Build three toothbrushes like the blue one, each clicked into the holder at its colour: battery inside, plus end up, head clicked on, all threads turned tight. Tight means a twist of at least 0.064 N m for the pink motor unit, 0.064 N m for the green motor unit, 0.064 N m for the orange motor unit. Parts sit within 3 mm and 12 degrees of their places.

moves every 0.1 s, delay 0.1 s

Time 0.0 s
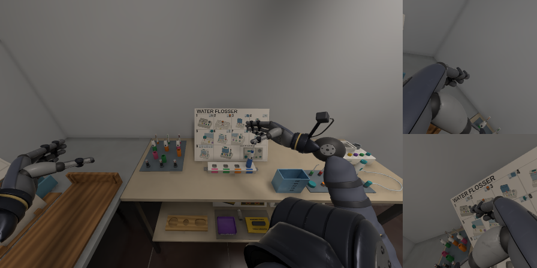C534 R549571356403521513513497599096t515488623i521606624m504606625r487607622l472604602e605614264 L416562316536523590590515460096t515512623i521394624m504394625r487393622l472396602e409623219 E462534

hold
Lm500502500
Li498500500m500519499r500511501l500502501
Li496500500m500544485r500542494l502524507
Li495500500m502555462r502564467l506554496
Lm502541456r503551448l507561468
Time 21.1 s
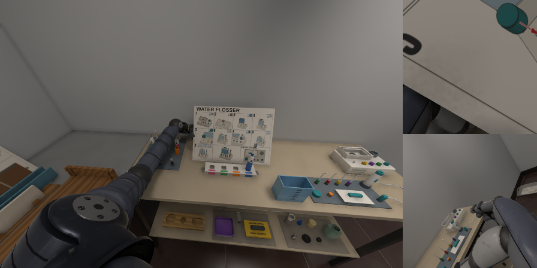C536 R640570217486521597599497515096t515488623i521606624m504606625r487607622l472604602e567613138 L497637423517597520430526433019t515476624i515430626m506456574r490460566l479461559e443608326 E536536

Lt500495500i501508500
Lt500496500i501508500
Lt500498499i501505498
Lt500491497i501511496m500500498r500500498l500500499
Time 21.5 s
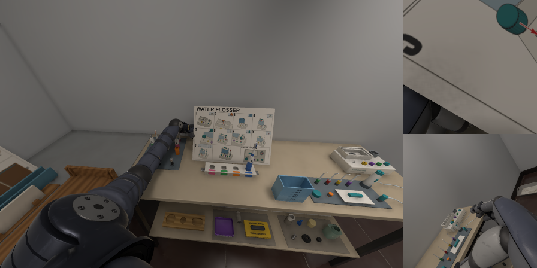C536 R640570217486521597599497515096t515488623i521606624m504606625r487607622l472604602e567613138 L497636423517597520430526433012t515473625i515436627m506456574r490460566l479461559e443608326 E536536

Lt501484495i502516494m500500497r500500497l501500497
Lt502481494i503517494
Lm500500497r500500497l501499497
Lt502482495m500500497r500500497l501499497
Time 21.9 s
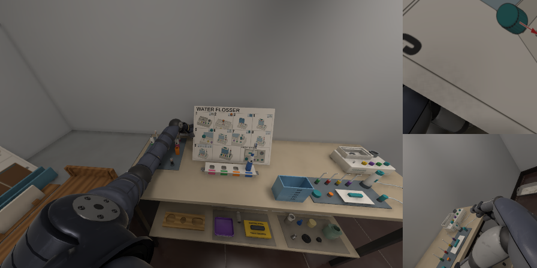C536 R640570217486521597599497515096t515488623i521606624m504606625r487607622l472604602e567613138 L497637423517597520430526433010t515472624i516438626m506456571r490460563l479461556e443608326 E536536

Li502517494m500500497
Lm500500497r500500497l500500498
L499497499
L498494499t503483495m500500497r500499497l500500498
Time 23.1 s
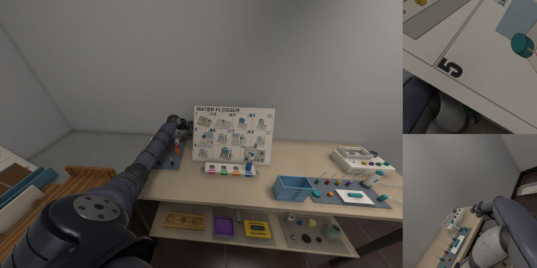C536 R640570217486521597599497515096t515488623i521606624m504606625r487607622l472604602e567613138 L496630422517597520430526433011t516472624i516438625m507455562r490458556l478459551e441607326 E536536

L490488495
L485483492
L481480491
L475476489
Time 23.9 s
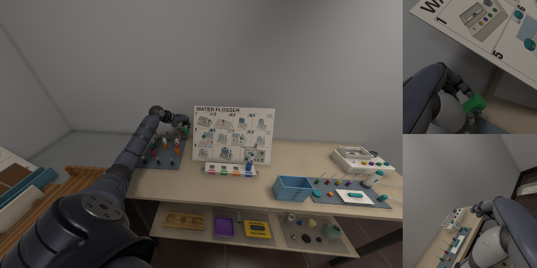C536 R640570217486521597599497515096t515488623i521606624m504606625r487607622l472604602e567613138 L477613414517596520430526433011t516472624i516438625m507455562r490458556l478459551e426604322 E536536

L466480483500504500500
L472486479500505501500
L481493474500506501500
L495501468500508500500t503482495i502516495r500499500
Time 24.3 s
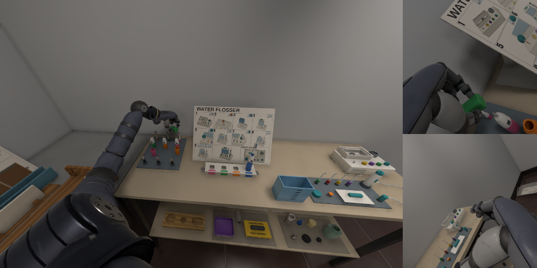C536 R640570217486521597599497515096t515488623i521606624m504606625r487607622l472604602e567613138 L464605405517596520426526438011t516472624i516438625m507455562r490458556l478459551e416601317 E536536

L507508464500509500500
L515513463500510500500
L521516464500512500500
L523518465500513500500
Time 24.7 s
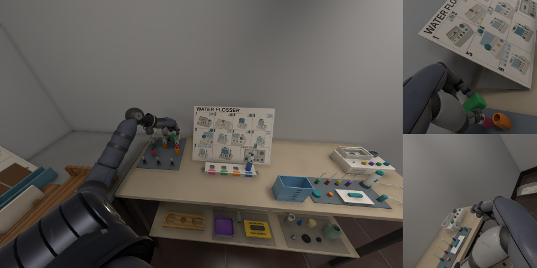C536 R640570217486521597599497515096t515488623i521606624m504606625r487607622l472604602e567613138 L467609389520596518418527449010t517471624i515437626m507455562r490457556l478459551e411607308 E536536

L523518466501512501500
L523519467501511500500
L523520467500511500500
L521521466500511500500
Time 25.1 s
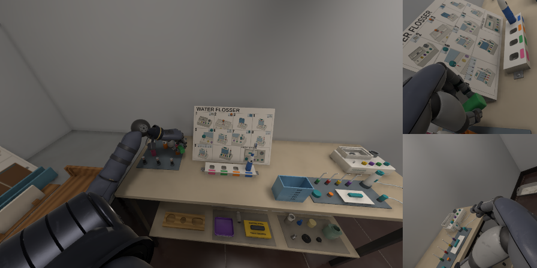C536 R640570217486521597599497515096t515488623i521606624m504606625r487607622l472604602e567613138 L478617374523596516410527465010t517471624i515437626m507455562r490457556l478459551e412614300 E536536

L519522466500509500500e505516479
L515523468500507500500
L510523471500505500500
L505520477
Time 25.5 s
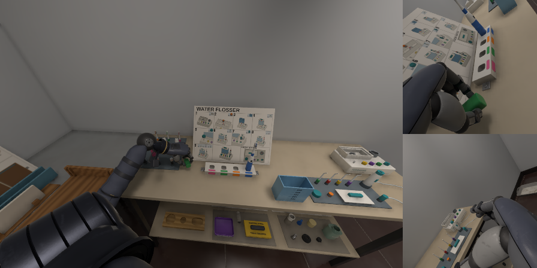C536 R640570217486521597599497515096t515488623i521606624m504606625r487607622l472604602e567613138 L485627359524596514406527477010t517471624i515437626m507455562r490457556l478459551e414620291 E536536

L501517483500501500500
L498513490
L498510495
L499505498
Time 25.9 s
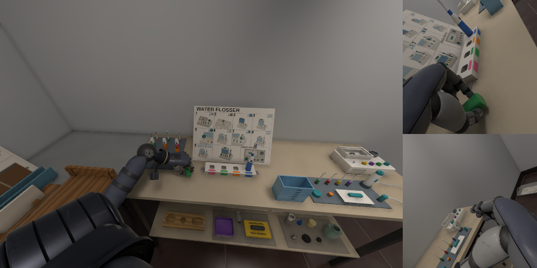C536 R640570217486521597599497515096t515488623i521606624m504606625r487607622l472604602e567613138 L486634353524596513406527478010t517471624i515437626m507455562r490457556l478459551e413623282 E536536

hold
Lt501484495i503518494
hold
L500500500
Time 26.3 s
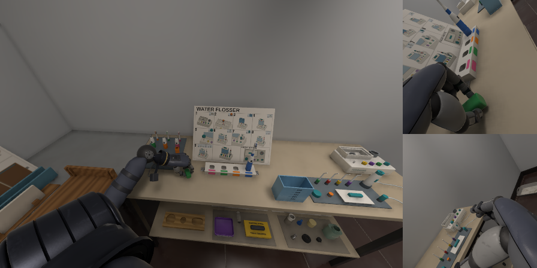C536 R640570217486521597599497515096t515488623i521606624m504606625r487607622l472604602e567613138 L486635353524596513406527478010t517471624i516438626m507455562r490457556l478459551e413623281 E536536

L500502500
L500505500
L500505500
L500504500
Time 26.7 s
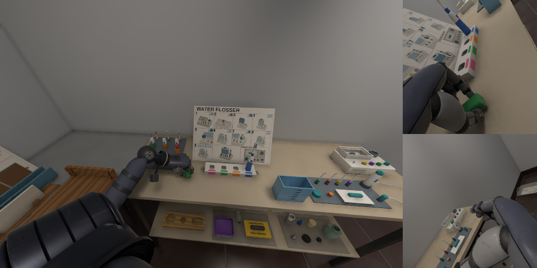C536 R640570217486521597599497515096t515488623i521606624m504606625r487607622l472604602e567613138 L486636353524596513406527478010t516471624i516438626m507455562r490457556l478459551e413624281 E536536

hold
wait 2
Lt501491498i501509497
Lt499500500i500501500
Lt500502500i500499500
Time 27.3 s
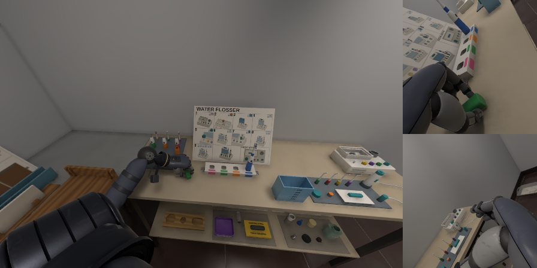C536 R640570217486521597599497515096t515488623i521606624m504606625r487607622l472604602e567613138 L486637353524596513406527478011t516472624i516438626m507455562r490457556l478459551e413624280 E536536

Lt500502500i500497500
Lt501503500i500496500
Lt500507500i500490500m500500502r500501502l500501501
Lm500501506r500502504l500502505
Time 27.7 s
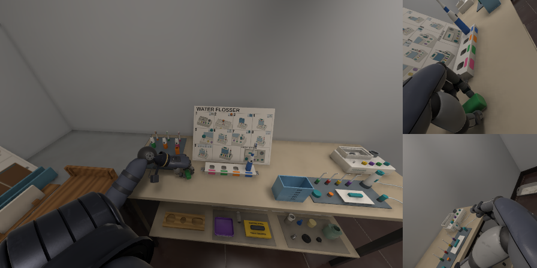C536 R640570217486521597599497515096t515488623i521606624m504606625r487607622l472604602e567613138 L486637353524596513406527478015t516475624i516434626m507455562r490457556l478459551e413624280 E536536

Lt499504500r500501503l500501504
Li499498499m500500506r500501506
Lm500500506l501501504
L499495499m500500505r500501505l501501504
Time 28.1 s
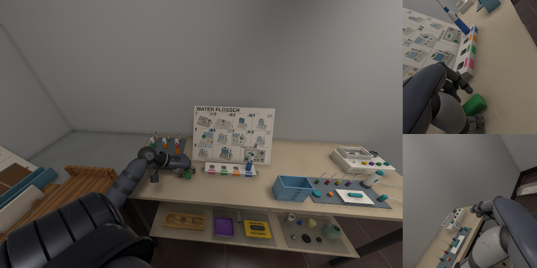C536 R640570217486521597599497515096t515488623i521606624m504606625r487607622l472604602e567613138 L486637353524596513406527478025t516480624i515426626m507456568r490459560l478460555e413624280 E536536

L498487499m500501504r500500502l501501504
L498483499498500500500r500500502
L498484501494501500500
L498488505488501501500
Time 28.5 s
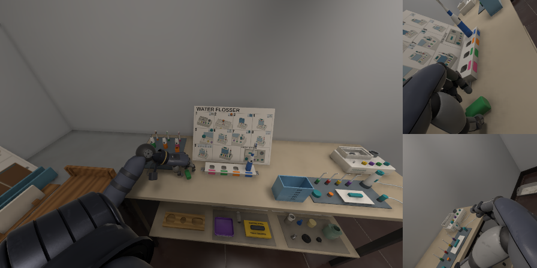C536 R640570217486521597599497515096t515488623i521606624m504606625r487607622l472604602e567613138 L485632352524596512406526478025t516481624i515426625m507457574r490460565l479461559e412623282 E536536

L499491508480502502500
L499493511474502501500
L498495514469501501500
L497498515469500501500
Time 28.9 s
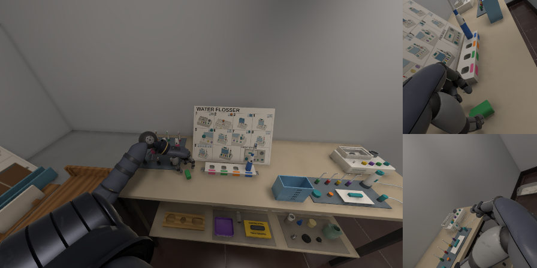C536 R640570217486521597599497515096t515488623i521606624m504606625r487607622l472604602e567613138 L484628354523596484405518474025t516481624i515426625m507457574r490460566l479461559e412616296 E536536

L497500515472500501500
L498503512476499500500
L498506509480498500500
L499508505485498500500
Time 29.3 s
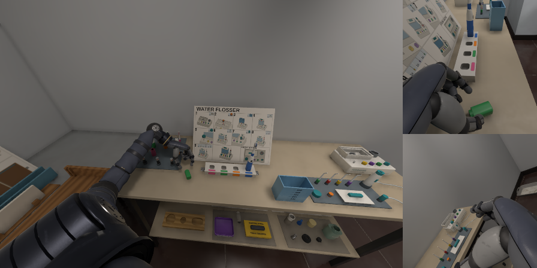C536 R640570217486521597599497515096t515488623i521606624m504606625r487607622l472604602e567613138 L483627359522580445405505469025t516481624i515426625m507457574r490460566l479461559e418611311 E536536

L500509502491499500500
L501508499
L501504499499500500500
hold
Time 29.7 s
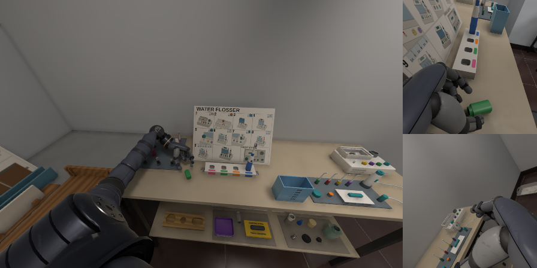C536 R640570217486521597599497515096t515488623i521606624m504606625r487607622l472604602e567613138 L483630360523571433406500467025t516481624i515426625m507457574r490460566l479461559e422611313 E536536

hold
L499506499501499500500
L499513498501498500500
L500514498
